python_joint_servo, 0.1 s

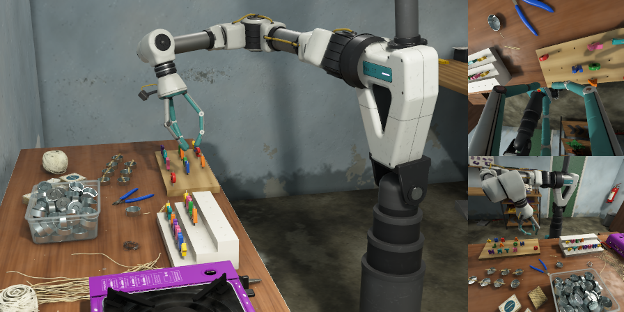R joints 119 80 -116 93 -68 93 -26, 438 -391 136, -20 29 -94, -79 -62 -2, 29, tips 0 -21 200, 18 10 199, -18 10 199. Torso joints 257. Base. Camera 894 1190 647, -33 -89 -31, -94 35 0
arm.servo_j([2.069, 1.391, -2.016, 1.625, -1.184, 1.631, -0.454])
arm.gripper.move(0.029)
arm.move_thumb(0.000, -0.021, 0.200)
arm.move_index(0.018, 0.010, 0.199)
arm.move_middle(-0.018, 0.010, 0.199)
torso.move(0.257)
base.move(0.000, 0.000, 0.000)

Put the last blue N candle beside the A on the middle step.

arm.servo_j([2.084, 1.549, -1.985, 1.645, -1.221, 1.603, -0.234])
